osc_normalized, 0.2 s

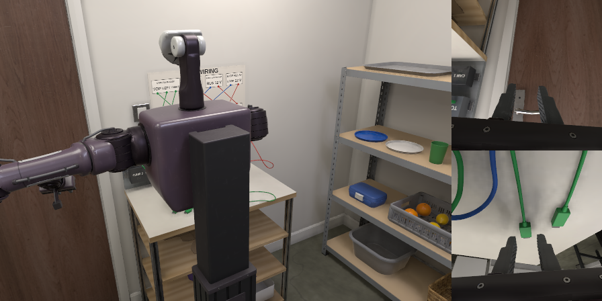R 443 -68 40, -29 46 -84, -85 -53 0, 29. L 484 368 210, 74 -18 -65, 23 97 -1, 31. Base. Camera -783 367 792, 81 -46 -36, -50 -87 -2

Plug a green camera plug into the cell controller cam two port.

[-0.015, 0.031, -0.079, -0.001, -0.005, 0.001, 0.48, 0.000, 0.000, 0.000, 0.000, 0.000, 0.000, 0.44, 0.000, 0.000, 0.000]
